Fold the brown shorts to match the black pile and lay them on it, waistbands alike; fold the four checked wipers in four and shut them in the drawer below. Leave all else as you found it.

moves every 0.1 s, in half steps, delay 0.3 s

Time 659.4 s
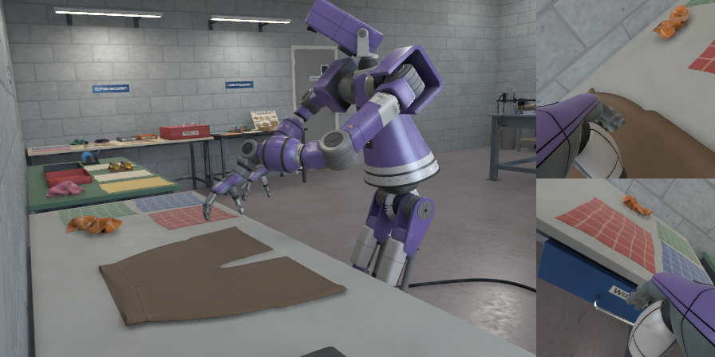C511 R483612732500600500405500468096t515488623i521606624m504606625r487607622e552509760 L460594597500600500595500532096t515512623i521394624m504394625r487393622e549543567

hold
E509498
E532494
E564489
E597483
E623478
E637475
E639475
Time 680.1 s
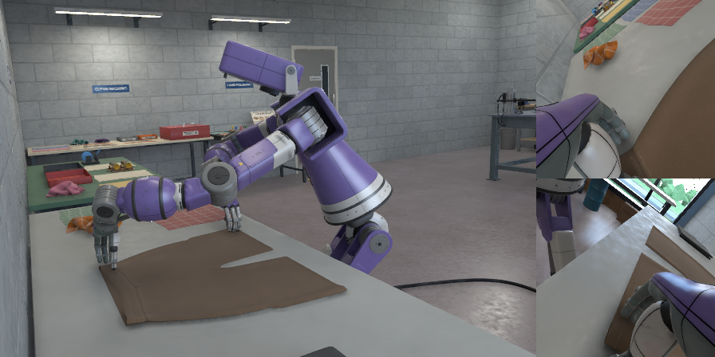C511 R463612621500600500548500412052t515513624i521580625m504581625r488581622e463548711 L383613545497600498548500412052t515487624i521420625m504419625r488419622e465558533

L500502500
hold
R500502500
R500504500 L500504500
R500506500 L500506500
R500508500
L500506500
Ri500501500
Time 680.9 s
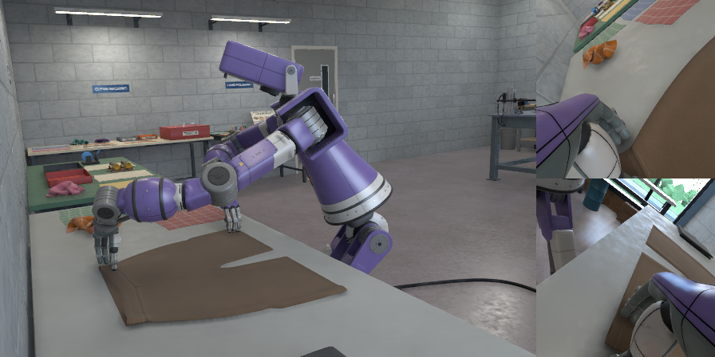C511 R463613621500600500548500412052t515513624i521580625m504580625r488581622e463549711 L383613545496600498548500412052t515487624i521420625m504419625r488419622e465558533

Rm500501501
L500508498t501500501
hold
Ri500502500
L500508500
hold
Rm499502502
hold
Ri500502501
R498506500t500502500i500499500m500500501r500495500 L500508498t500499500i500501500r500505500
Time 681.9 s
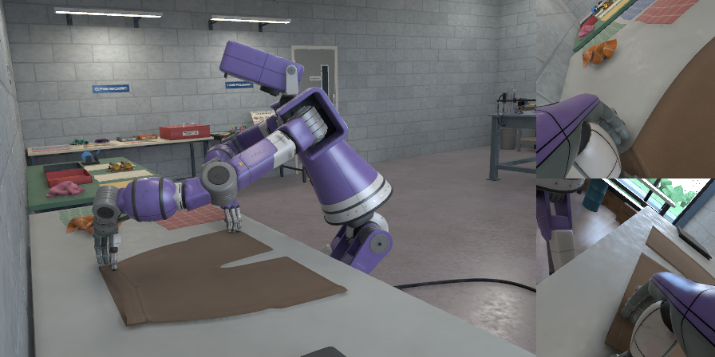C511 R463613621500600499548499412052t515513624i521580625m504580625r488581622e463549711 L383613545497600497548499412052t515487625i521420625m504419625r488419622e465557533

R500506500t500509500i500495500m500498500r500494500 L502508496t500490499i500506500m500503500r500506500
R500506498t500504500m500496500r500497500 L502508494t500496500i500504500m500505500r500504500
R500506496t500506499i500496500r500496500 Lt500499500i500501500m500501500r500502500
R500506496t501514497i500491499m500494499r500495500 L502506496t501490498i500505499m500503499r500504500
R500506498t500501500i500497500m500497500r500499500 L502506496t500499500i500503500m500502500r500502500
R502504498t500506500i500495500m500497500r500497500 L502506496t500496500i500504500m500504500r500503500
R502506498t501517496i500488498m500494499r500496500 L502506496t500497501m500504501
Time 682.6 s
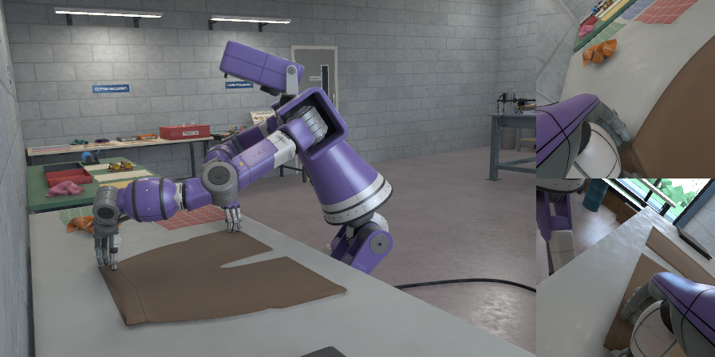C511 R464613620500600500548499412040t515521624i521576625m504576625r488574622e463549710 L383613544497600497548499412045t515483624i521424625m504422625r488424622e465558532

R502506496t503531489i500481495m500490498r500495500 Li500504500m500504500r500504500
R502506498i500482495m500490498r500495500 L502508496t500496500m500505500
R502506498t502514495i499488497m500492499r500494500 L504508496t499495500i500505500m500505500r500505500
R502504496t500506499i499492498m500496500r500495500 L504508496m500505500
R502506496i500491498m500497500r500495500 L502508496t500496500i500505500m500505500r500504500
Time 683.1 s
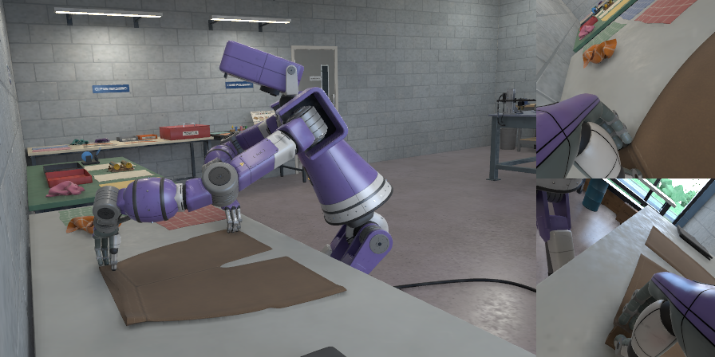C511 R464613619500600500548500412002t517546618i521561623m504565623r488568622e462550709 L384613543496600497548500412033t516478625i521430625m504428625r488430622e466558532

Rt500504499i500492498r500496500 L502508496t500498500i500501500m500501500r500504500
R502506496t501506498i500491498m500497500r500496500 L502508496t501484496i500509498m500504499r500505500
Rt501506498 L502508496t503472490i500516495m500508497r500504500
R502506496t502515493i499486495m501494498 L502508496t504467486i499519493m500510496r500503500
R504506496t502516493i499486495r500498500 L502504496i499514494m500508497r500503500
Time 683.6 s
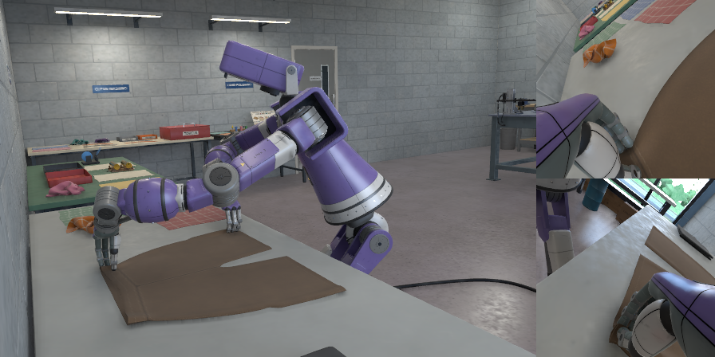C511 R465613618500600500548500412000t516546619i521560624m504560623r488560622e462550708 L384613542496600498548500412023t515473624i521435625m504434625r488436622e466558531

R504508496t502519491i499484494m500494498 L504506494m500507498r500503500
R504506496i500483494m500494498 L502506494i500515494m500507498r500503500
R504506496t503520490i500482493m500493498r500499500 L502506494t503478489i500517494m500507498r500503500
R502508494r500498500 L502508494t503477489m500507497
R502506496t502521489i498481493m500493497 L502508494m501508497r500502500
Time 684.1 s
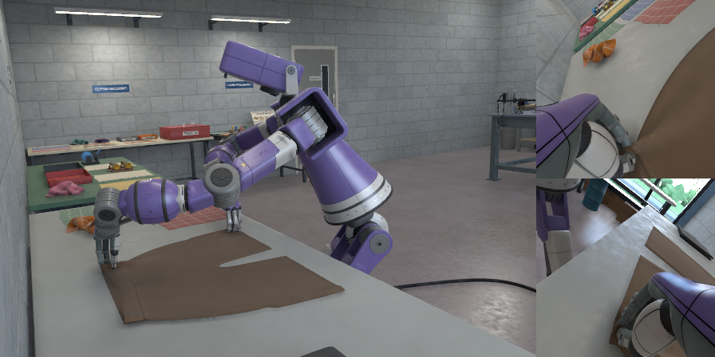C511 R465613617500600500548500412000t516546620i520560624m504558623r488557622e462550708 L385613541496600498548500412002t516458621i520441624m504441623r488442622e467558530

Rr500498500 L502508494i499518493
Rt503522489m501493497 Lt503476488r500502500
Ri500481492m501492497 Li499519493m500509497
Rt504523488i500480492r500499500
Rr500498500 Li501520492
